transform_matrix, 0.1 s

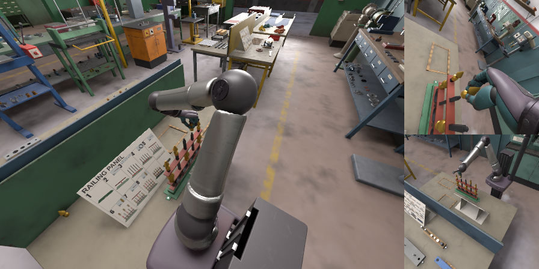R 338 -341 324, -14 -4 -99, -39 -92 9, 3, tips 15 37 123, 24 57 125, 5 53 123, -10 43 56, -22 42 51. Base. Head -56 47. Camera -15 86 853, 38 -56 -73, -83 -56 0
matrix: 0.911 -0.388 -0.138 0.338 -0.397 -0.917 -0.040 -0.341 -0.111 0.091 -0.990 0.324; gripper: 0.003; thumb: 0.015 0.037 0.123; index: 0.024 0.057 0.125; middle: 0.005 0.053 0.123; ring: -0.010 0.043 0.056; little: -0.022 0.042 0.051
base: 0.000 0.000 0.000
head: -0.982 0.824

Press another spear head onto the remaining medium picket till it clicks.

matrix: 0.910 -0.390 -0.143 0.337 -0.399 -0.916 -0.044 -0.342 -0.113 0.097 -0.989 0.313; gripper: 0.000; thumb: 0.017 0.051 0.118; index: 0.022 0.048 0.121; middle: 0.006 0.051 0.122; ring: -0.010 0.043 0.055
